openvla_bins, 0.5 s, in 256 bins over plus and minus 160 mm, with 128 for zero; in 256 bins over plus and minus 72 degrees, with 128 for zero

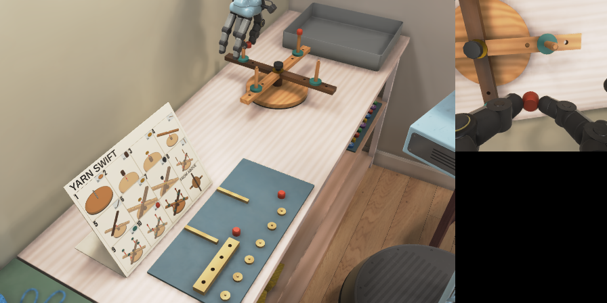R 69 -373 1601, 1 76 65, -67 49 -56, 17, tips 0 -22 175, 30 94 176, 0 18 178, -30 94 176. Base. Camera 1006, -1 -76 -65

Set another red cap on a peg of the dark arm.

121 58 180 128 128 128 3 128 128 128 128 128 128 128 128 128 128 128 128 128 128 128
